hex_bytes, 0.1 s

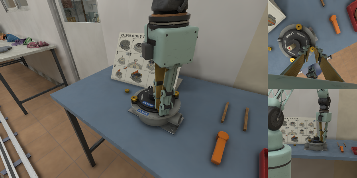R 77 284 330, 0 100 0, 24 0 -97, 22. Base. Camera 406, -3 54 84, 100 6 0

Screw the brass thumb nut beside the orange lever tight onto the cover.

8008008008008009E8EE2800800800
